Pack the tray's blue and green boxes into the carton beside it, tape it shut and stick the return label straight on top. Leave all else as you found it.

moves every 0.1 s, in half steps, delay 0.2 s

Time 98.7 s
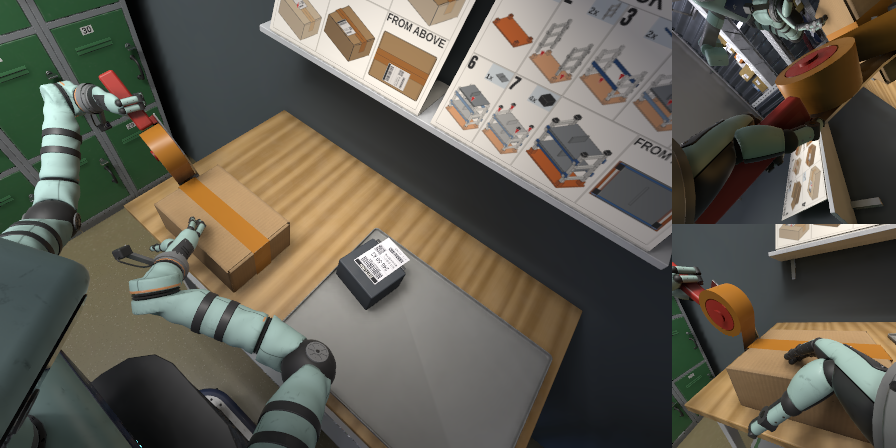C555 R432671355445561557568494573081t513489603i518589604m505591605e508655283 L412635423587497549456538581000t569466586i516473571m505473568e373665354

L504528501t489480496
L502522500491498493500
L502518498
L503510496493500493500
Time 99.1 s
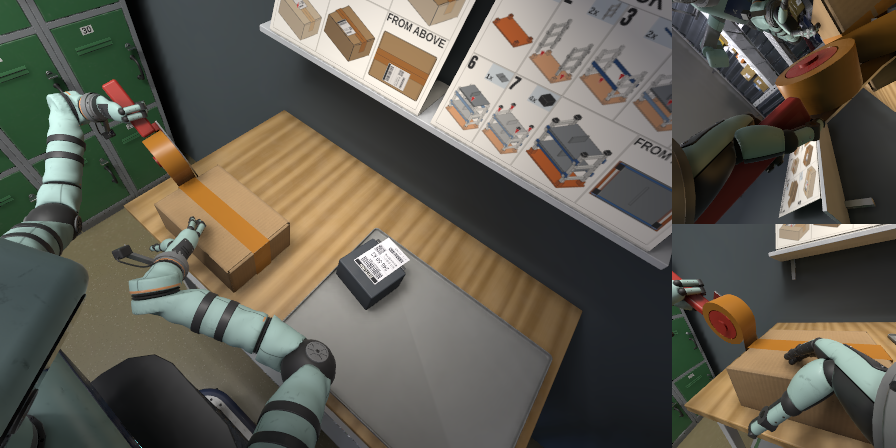C555 R432671355445561557568494573081t513490603i518589604m505590605e508655283 L411642423587497549456540581000t570466586i516473571m505473568e374667353

hold
Rm488473500
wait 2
L507494495496500497500
L511490492498500502500
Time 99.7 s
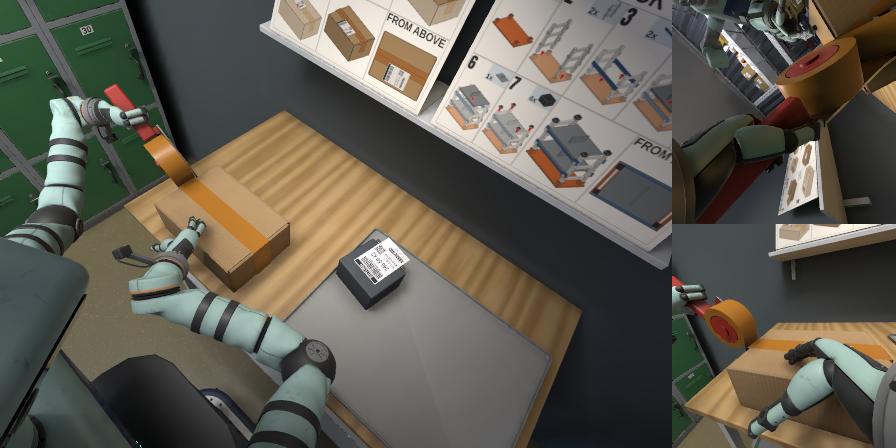C555 R432671355445561557568494573081t513489603i518589604m505590605e508655283 L411643423587496549457541581000t570467586i516473571m505473568e374667353

L518484488503500507500
L521480483508500513500
L518480485512500518500
L514482490515500520500
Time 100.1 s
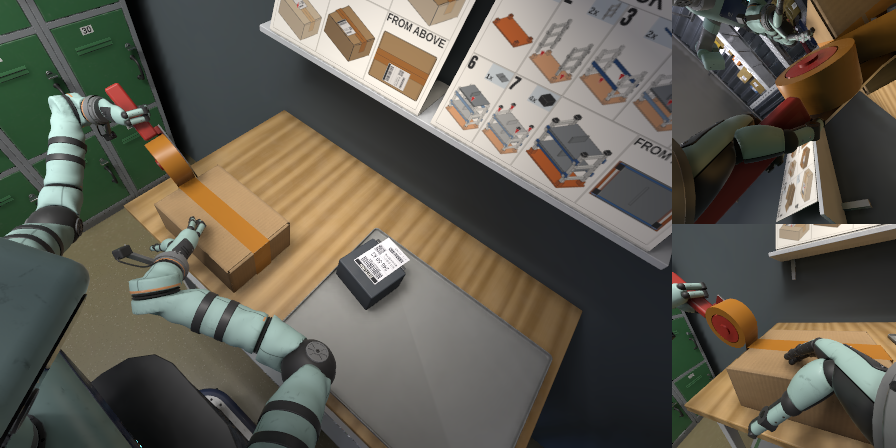C555 R432671355445561557568494573081t513489603i518589604m505590605e508655283 L414641422587500549454533582000t570466585i516473571m505473568e373667353

L505488497517500525500
L496490501518500527500
L491486505519500525500
L489474506515500520500
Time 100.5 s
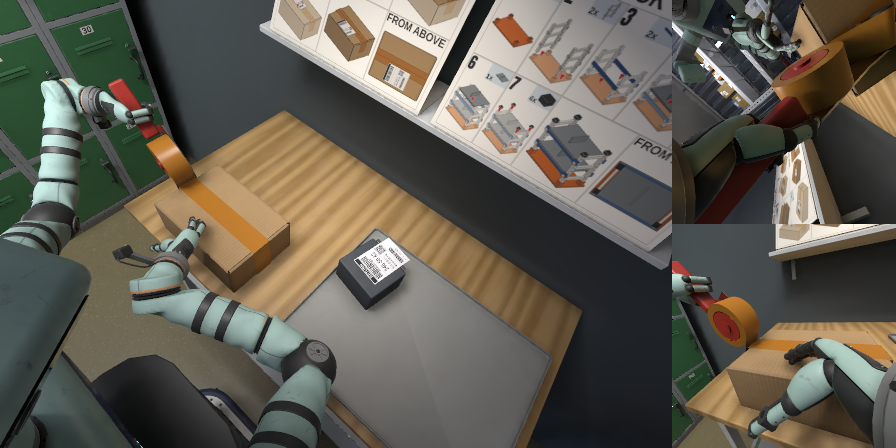C555 R433671355444561557568494573081t513489603i518589604m505590605e508655283 L416639420586509550450512585000t569462584i516473571m505473568e371663354

Rm488472500 L487446508
L487420508498500500500
L491412505493500493500
L496422501491500493500
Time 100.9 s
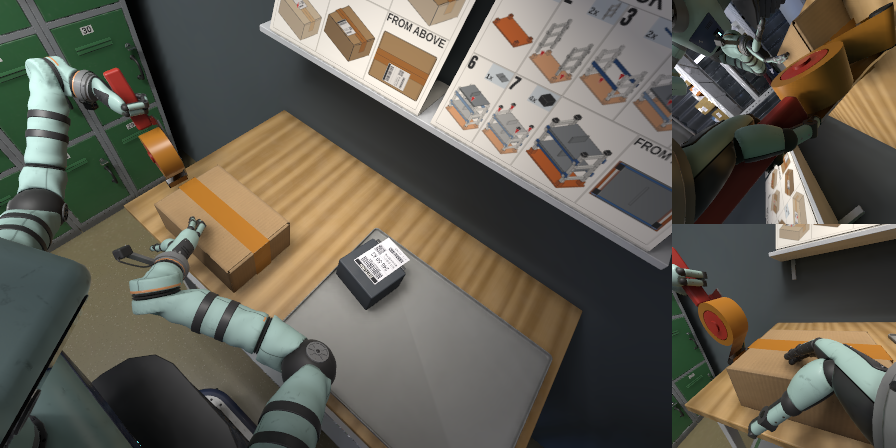C555 R433671355444561557568494573081t513489603i518589604m505590605e508655283 L413631423585514551449498586000t569462584i516473571m505473568e368654359

L498444498493500493500
L498464498495500495500
L498482498
L500492498498500498500
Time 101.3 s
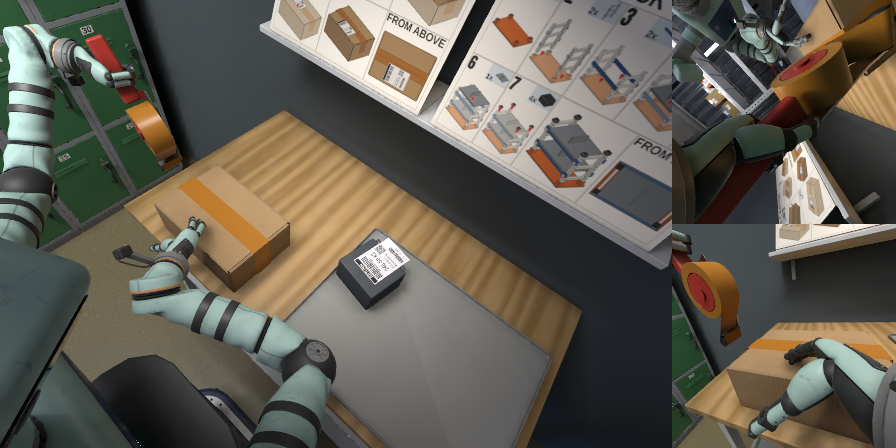C555 R433671355444561557568494573081t513489603i518589604m505590605e508655283 L412618423586513550449504586000t569461584i516473571m505473568e367648361

hold
hold
L498502500496498499500
L495508503494496499500
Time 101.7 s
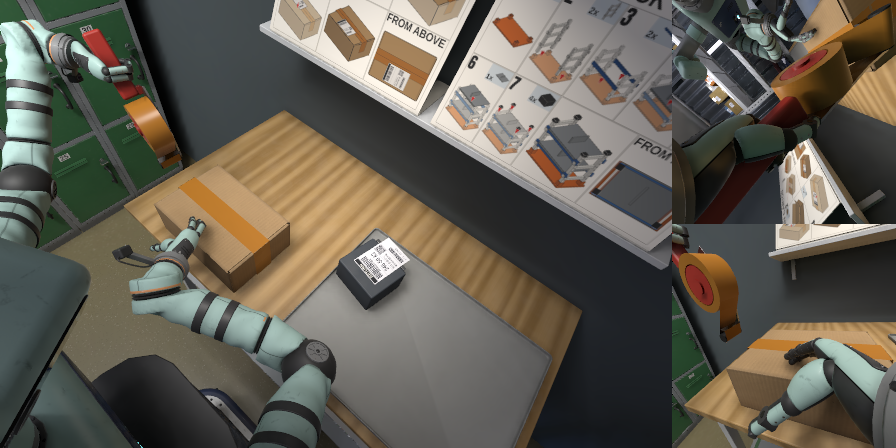C555 R433671355444561557568494573081t513489603i518589604m505590605e508655283 L412616423586512550450505586000t569461584i516473571m505473568e367647361

L493516507488494496500
L490522511483492493500
L487532516477490493500
L487540518473488490500
